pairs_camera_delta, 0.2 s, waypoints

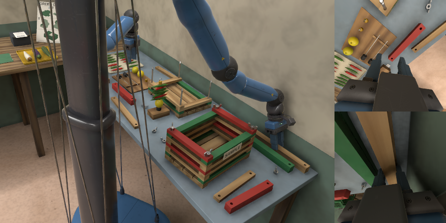R 493 152 1304, 16 95 26, 82 -27 51, 29. L -196 -287 1584, -7 83 55, -43 47 -77, 42. Base. Camera 843, 7 -83 -55

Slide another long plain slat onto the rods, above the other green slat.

R: position x=-6 y=-51 z=-33 rotation rx=+0.1 ry=+0.0 rz=+0.0 grip=-29 | L: position x=+0 y=+0 z=+0 rotation rx=-0.1 ry=+0.4 rz=+0.2 | base forward=+0 left=+0 turn_left=+0.0
